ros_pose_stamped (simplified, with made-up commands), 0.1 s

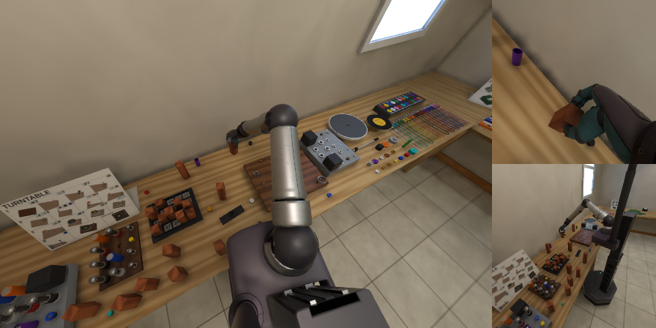R 725 57 135, 0 0 -100, 87 50 0, 35, tips 15 20 124, 24 69 125, 6 70 125, -10 41 58, -22 41 52. Base. Camera 15 137 925, 56 -13 -82, -23 -97 0
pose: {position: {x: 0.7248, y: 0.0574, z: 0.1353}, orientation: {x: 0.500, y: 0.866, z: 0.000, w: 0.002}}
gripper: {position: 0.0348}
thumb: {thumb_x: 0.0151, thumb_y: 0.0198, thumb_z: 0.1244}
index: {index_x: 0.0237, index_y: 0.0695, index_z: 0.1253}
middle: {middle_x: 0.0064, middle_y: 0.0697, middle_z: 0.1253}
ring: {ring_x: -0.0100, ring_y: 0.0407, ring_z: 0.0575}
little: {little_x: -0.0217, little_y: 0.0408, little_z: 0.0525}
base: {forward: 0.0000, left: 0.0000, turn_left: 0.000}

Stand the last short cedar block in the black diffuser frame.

pose: {position: {x: 0.6906, y: 0.1113, z: 0.1607}, orientation: {x: 0.416, y: 0.909, z: 0.000, w: 0.001}}
gripper: {position: 0.0199}
thumb: {thumb_x: 0.0163, thumb_y: 0.0390, thumb_z: 0.1203}
index: {index_x: 0.0226, index_y: 0.0600, index_z: 0.1232}
middle: {middle_x: 0.0061, middle_y: 0.0600, middle_z: 0.1222}
ring: {ring_x: -0.0100, ring_y: 0.0415, ring_z: 0.0569}
little: {little_x: -0.0217, little_y: 0.0417, little_z: 0.0507}
